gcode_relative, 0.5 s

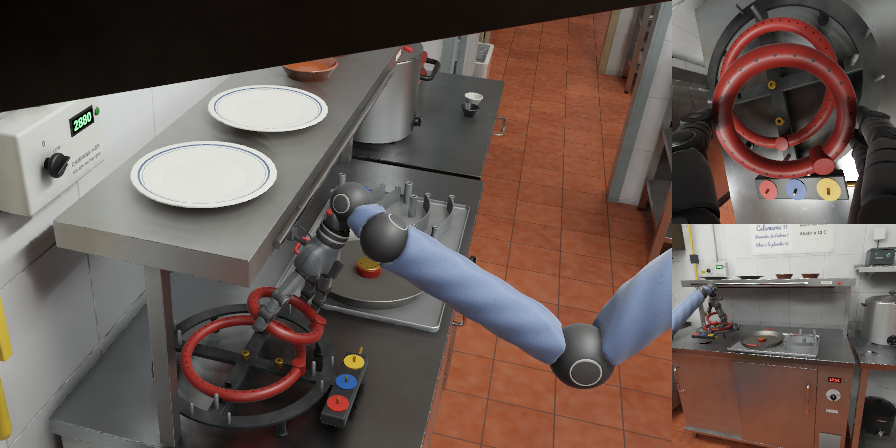R 941 -404 159, 43 9 -90, -54 -77 -33, 152, tips 0 -90 177, 15 89 178, -15 90 178. Base. Camera 959 775 1070, -7 -86 -51, -100 5 5

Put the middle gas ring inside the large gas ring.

G91 G1 X64.0 Y26.0 Z-12.0 A-8.7 B-11.0 C-13.6 S142.1
